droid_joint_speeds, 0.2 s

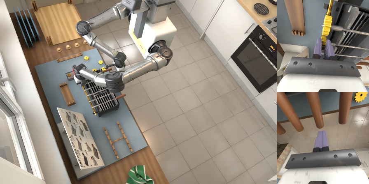R joints 77 4 -113 125 -115 78 -54, 241 40 979, 0 0 -100, 0 -100 0, 0. L joints 93 13 -123 86 97 -58 -20, 534 39 989, -1 0 -100, -100 0 1, 12. Torso joints 468. Base. Camera 757 857 2454, -34 -35 -87, -87 46 16

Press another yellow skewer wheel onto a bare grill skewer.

[0.16, 0.21, 0.15, 0.31, 0.15, 0.10, 0.18, 0.57, -0.02, -0.01, 0.02, -0.08, 0.02, -0.02, -0.06, 1.00, 0.000, 0.000, 0.000, 0.00]
